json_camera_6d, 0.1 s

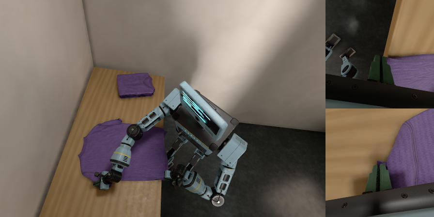R -458 524 1301, -73 45 51, -10 -81 58, 3. L 23 524 1392, -44 53 73, -89 -32 -32, 3. Base. Camera 1436, 16 -58 -80
{"right": {"position": [-0.458, 0.524, 1.301], "rotation": [-0.676, -0.374, -0.635, -0.097, -0.810, 0.579], "gripper": 0.003}, "left": {"position": [0.023, 0.524, 1.392], "rotation": [-0.062, 0.790, -0.610, -0.894, -0.315, -0.318], "gripper": 0.003}, "base": [0.000, 0.000, 0.000]}

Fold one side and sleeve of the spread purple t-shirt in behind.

{"right": {"position": [-0.458, 0.523, 1.299], "rotation": [-0.676, -0.374, -0.635, -0.097, -0.809, 0.580], "gripper": 0.005}, "left": {"position": [0.024, 0.523, 1.391], "rotation": [-0.078, 0.784, -0.616, -0.894, -0.328, -0.305], "gripper": 0.000}, "base": [0.000, 0.000, 0.000]}
